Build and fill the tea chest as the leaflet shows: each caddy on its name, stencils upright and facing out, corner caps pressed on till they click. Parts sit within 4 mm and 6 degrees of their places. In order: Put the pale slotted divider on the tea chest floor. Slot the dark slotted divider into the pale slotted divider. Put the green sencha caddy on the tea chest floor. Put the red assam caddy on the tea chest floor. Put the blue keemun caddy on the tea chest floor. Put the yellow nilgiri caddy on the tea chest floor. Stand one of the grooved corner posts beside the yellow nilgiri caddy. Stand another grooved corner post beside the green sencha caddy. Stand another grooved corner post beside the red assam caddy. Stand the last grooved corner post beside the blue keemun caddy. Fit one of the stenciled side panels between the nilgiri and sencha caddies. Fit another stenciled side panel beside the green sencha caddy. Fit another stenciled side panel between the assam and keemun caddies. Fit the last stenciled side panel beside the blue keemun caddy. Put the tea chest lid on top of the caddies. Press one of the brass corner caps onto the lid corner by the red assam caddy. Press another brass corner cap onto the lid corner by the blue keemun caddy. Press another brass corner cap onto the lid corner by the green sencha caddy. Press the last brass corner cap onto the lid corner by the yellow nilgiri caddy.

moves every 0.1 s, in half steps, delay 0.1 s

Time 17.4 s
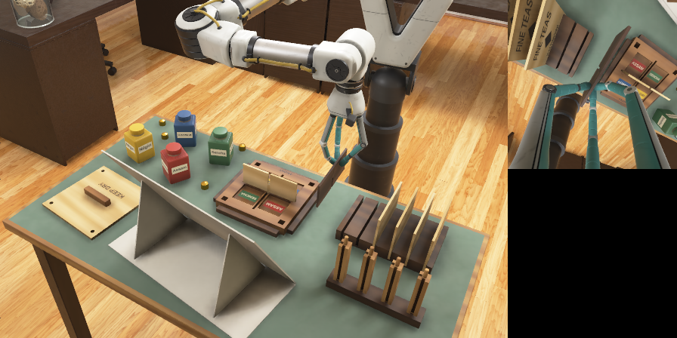C539 R548683493500600499415501552000t500491699i504504698m496504699e469615525

R365448563
R368460562
R382482555
R406508544
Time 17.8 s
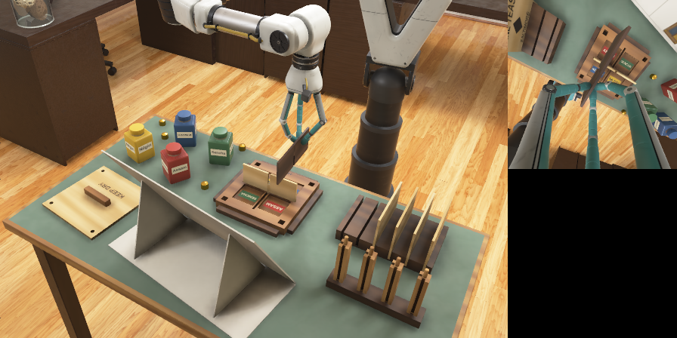C539 R525675503500600499415501552000t500491699i504504698m496504699e455606552

R439530530
R468544516
R490540505
R499526502
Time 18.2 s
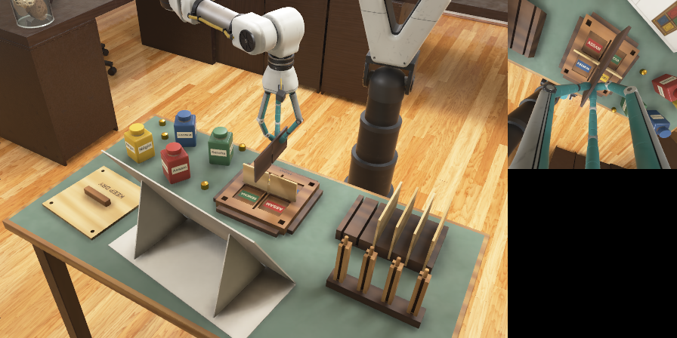C539 R515680508500600500415500552000t500491699i504504698m496504699e452603569

hold
hold
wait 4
R502500501
R502506501498500501500
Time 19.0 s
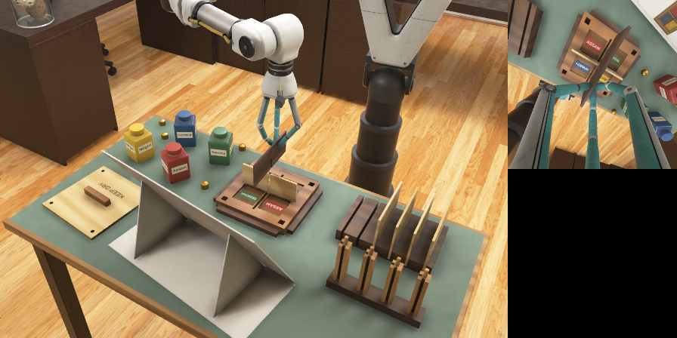C539 R514682508500600500415500552000t500491699i504504698m496504699e452605570

R501510502496500501500
R503512503493500502500
R503512503493500502500
R503512503
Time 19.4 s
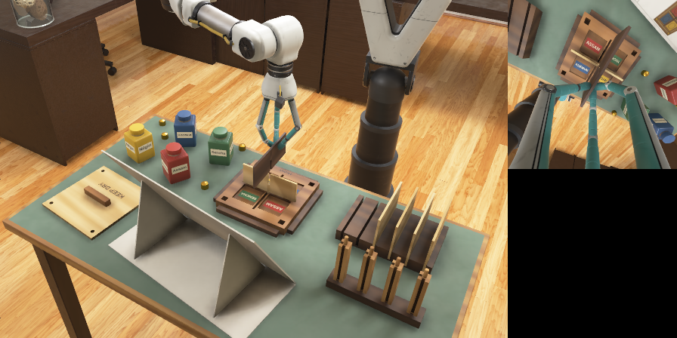C539 R514684508499600498415501552000t500491699i504504698m496504699e452605571

R504512501496500501500
R503512503
R503512503
R502512501
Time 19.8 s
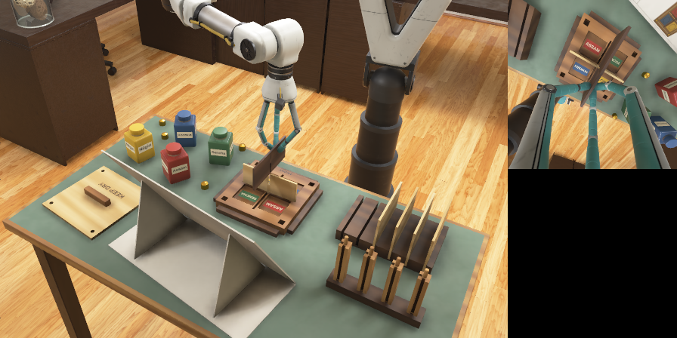C539 R514686508499600495415501552000t500491699i504504698m496504699e452606572

R502514499
R502514499
R504512501
R504512501
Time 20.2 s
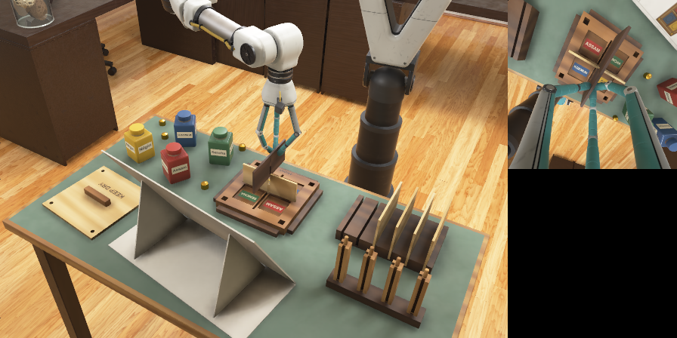C539 R514689508499600495415502552000t500491699i504504698m496504699e452606573

R504512501
R502512501
R502512501
R504512501e498494506
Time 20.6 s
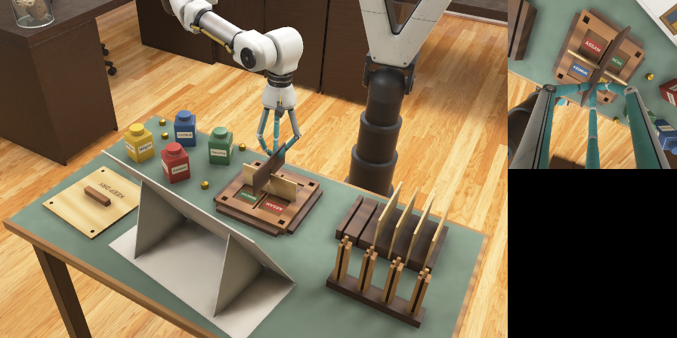C539 R514691508499600495415502552000t500491699i504504698m496504699e452607572

R504512501
R504512501
R502514501
R502514501
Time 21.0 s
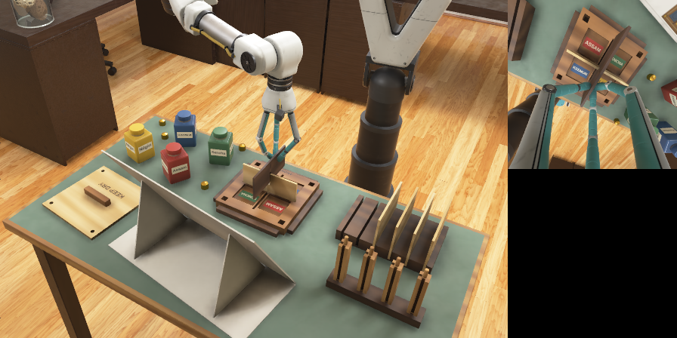C539 R514693508499600495415502552000t500491699i504504698m496504699e452607572

R502512501
R504512501
R504512501
R504512501
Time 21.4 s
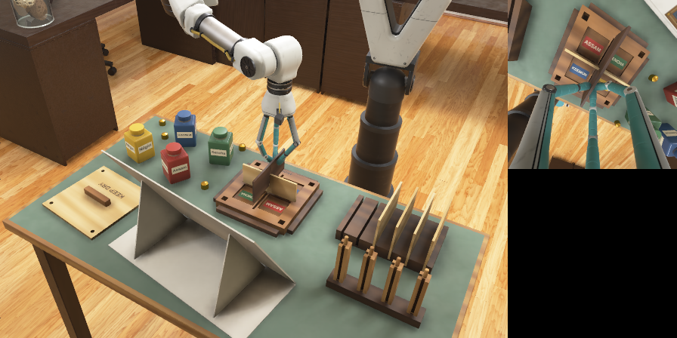C539 R514696508499600495415502552000t500491699i504504698m496504699e453608572

R502512501
R502512501
R502512501
R502514501
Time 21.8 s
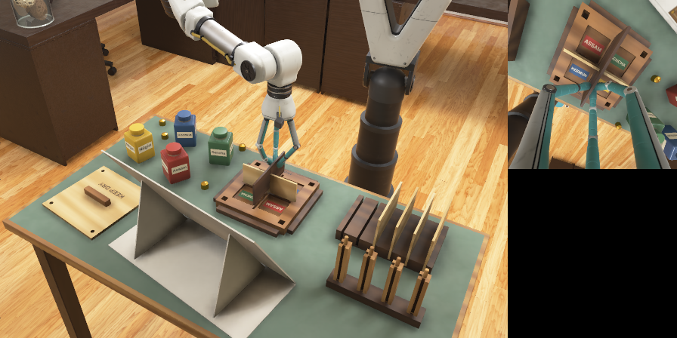C539 R514699508499600495415502552000t500491699i504504698m496504699e453609572

R504514501
R503514503
R503512503
R502512501
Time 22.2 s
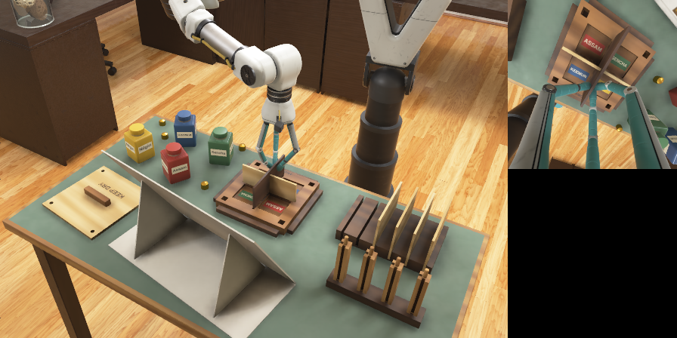C539 R514701508499600495415502552000t500491699i504504698m496504699e453610572

R502512501
R502510501
hold
hold
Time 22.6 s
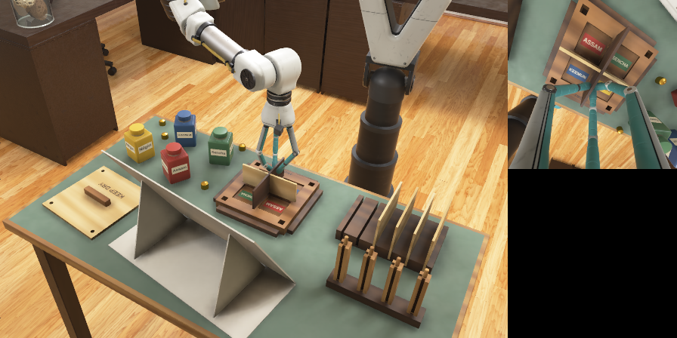C539 R514704508499600495415502552000t500491699i504504698m496504699e453611571

hold
hold
Rt500509497i489493495m511493495
Rt500499500i500500501m500500501
Ri501500500m499500500
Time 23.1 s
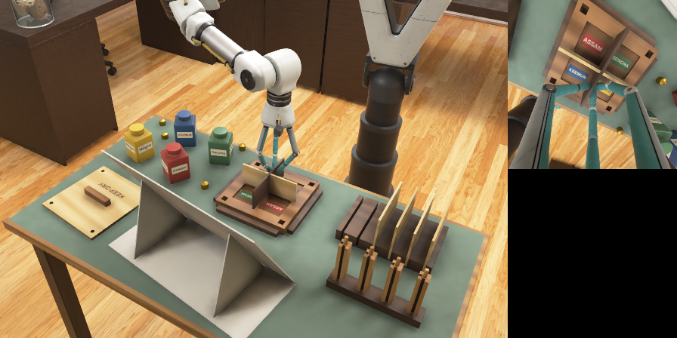C539 R514704508499600495415502552001t500491699i505504699m496504699e453611572

Rt500499500i501501500m499501500
Rt500499500i501501499m499501499
Rt500498499i502501499m498501499
Rt500494500i506503500m493503500
Ri507503501m493503501
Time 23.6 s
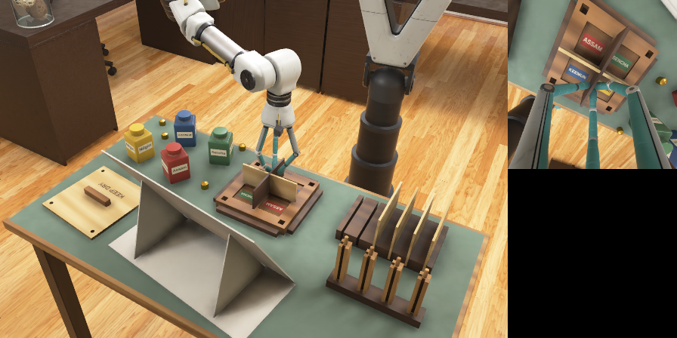C539 R514704508499600495415502552008t500487698i507506698m493506699e453611572

Rt500498501i505502501m494502501
hold
R504486501t500495500i506503500m493503500
R504462501t500489500i511506500m489506500
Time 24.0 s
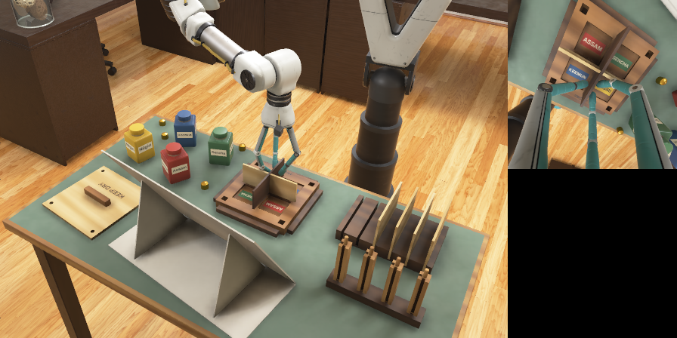C539 R514704508499600495415502552019t500484699i513508699m486508700e453611572

R498440506t500484500i515508500m486508500
R488428513t500486500i513507500m488507500
R465428534502502501500m492504500
R437434561
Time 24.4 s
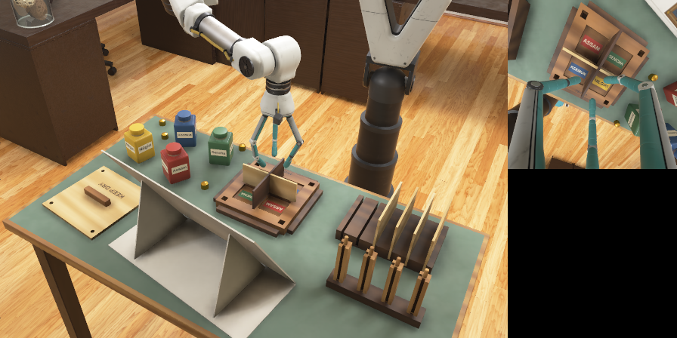C539 R513695509499600495415502552056t500465699i530517699m471517700e452608574

R409444584504500499500
R394454600504500499500
R385466608506500500500
R383476608506500500500
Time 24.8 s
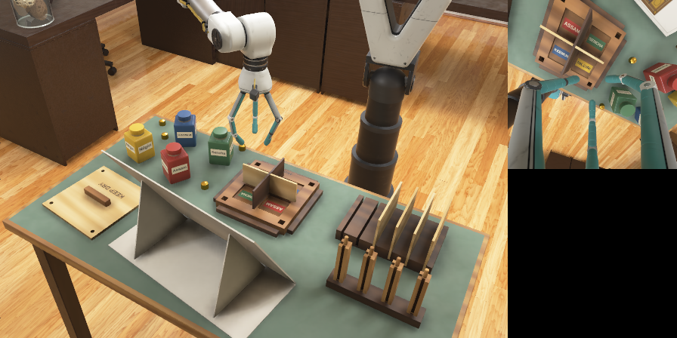C539 R497686523499600497415501552060t500464699i531518699m469518700e453598596

R391492602
R408508588504500499500e553448611
R434524564e538470569
R460536536e519490535
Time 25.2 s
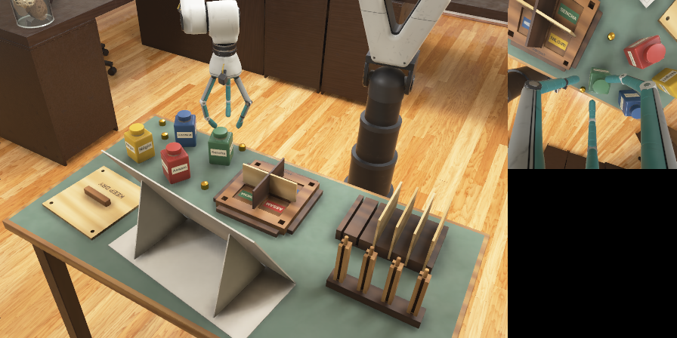C539 R480685539500600499415500552060t500464699i531518699m469518700e461586620

R483534516
R496522505
hold
hold
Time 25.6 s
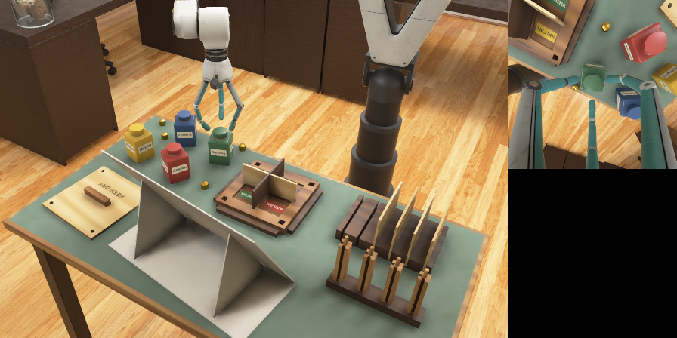C539 R476691542500600500415500552060t500464699i531518699m469518700e464585624

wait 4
R504498499
hold
hold
hold
R504514499
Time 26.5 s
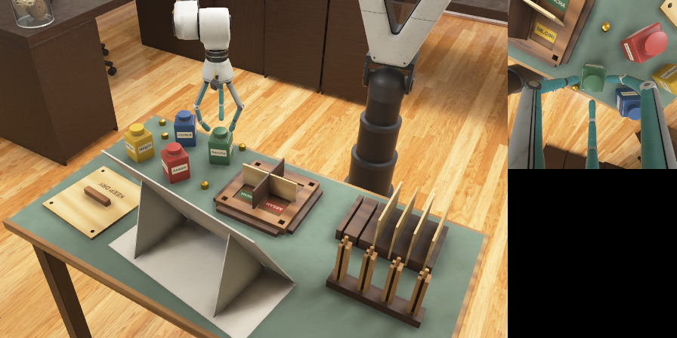C539 R476691542500600500415500553060t500464699i531518699m469518700e463585624

R505530497t500502500i498499500m503499500
R506538495t500508500i493496500m508496500
R505536497t500512500i490494500m511494500
R504522499t500512500i490494500m510494500
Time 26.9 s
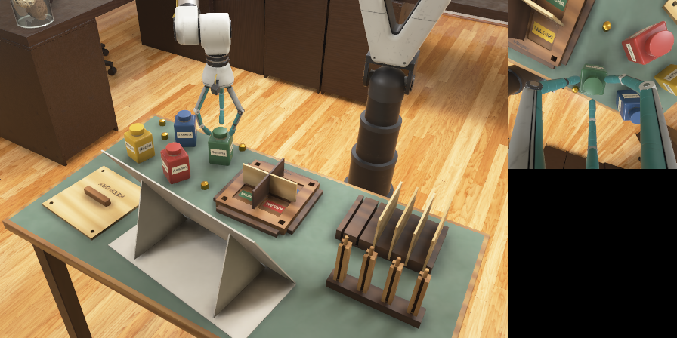C539 R476695542500600500415500553054t500467699i529517699m472517700e462586622

R504510501t500503499i496497499m505497499
Rt500506498i489494497m511494497
Rt500512496i481490493m519489493
Rt500514496i479489493m521488493
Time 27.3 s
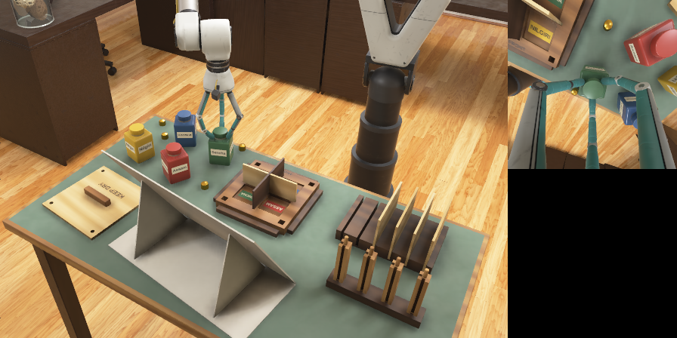C539 R476698542500600500415500553037t500476699i523513699m478513699e462587621

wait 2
R504474499
R507446492
R515410469500504500500
R529386444500510500500
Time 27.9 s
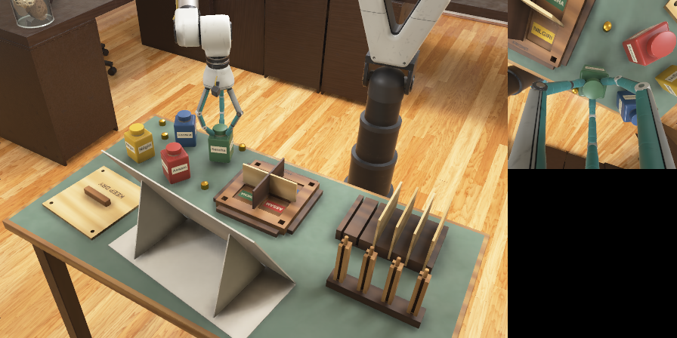C539 R476693541500600500415500553036t500477698i522512699m479512699e462586621

R542384412500518500500
R553394390500526500500
R559410374500532500500
R562424366500536500500
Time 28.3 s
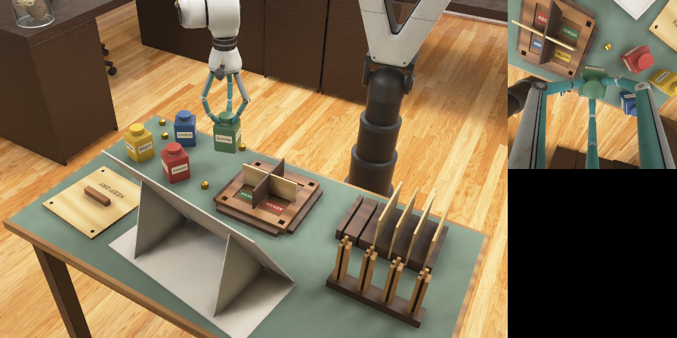C539 R483675527500600500421500562036t500477698i522512699m479512699e458589613

R564442364500536500500e464532338
R563460370500534500500e477526341
R552488392499526502500
R540516420499518502500
